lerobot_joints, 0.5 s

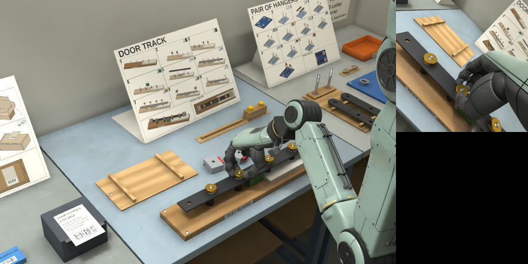R joints 11 -6 123 21 -86 -30, 495 12 932, 0 1 -100, 91 40 0, 18, tips 22 52 141, 34 89 150, 7 89 150, -13 48 75. Torso joints 736. Base. Camera -367 664 1812, 71 -41 -57, -48 -88 4
{"j1.pos": 10.9, "j2.pos": -6.4, "j3.pos": 123.3, "j4.pos": 20.6, "j5.pos": -85.6, "j6.pos": -30.4, "grip.pos": 16, "thumb_x.pos": 22.2, "thumb_y.pos": 51.6, "thumb_z.pos": 141.0, "index_x.pos": 33.5, "index_y.pos": 88.7, "index_z.pos": 150.3, "middle_x.pos": 7.3, "middle_y.pos": 88.5, "middle_z.pos": 149.9, "ring_x.pos": -13.3, "ring_y.pos": 48.5, "ring_z.pos": 74.7, "t1.pos": 735.6, "forward.pos": 0.0, "left.pos": 0.0, "turn_left.pos": 0.0}

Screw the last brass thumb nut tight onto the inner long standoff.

{"j1.pos": -4.4, "j2.pos": -11.4, "j3.pos": 127.9, "j4.pos": -8.9, "j5.pos": -80.6, "j6.pos": 13.8, "grip.pos": 31, "thumb_x.pos": 19.4, "thumb_y.pos": 26.2, "thumb_z.pos": 149.0, "index_x.pos": 29.2, "index_y.pos": 79.9, "index_z.pos": 148.9, "middle_x.pos": 8.8, "middle_y.pos": 81.2, "middle_z.pos": 148.9, "ring_x.pos": -13.3, "ring_y.pos": 48.3, "ring_z.pos": 80.3, "t1.pos": 735.7, "forward.pos": -0.3, "left.pos": 0.0, "turn_left.pos": -0.1}
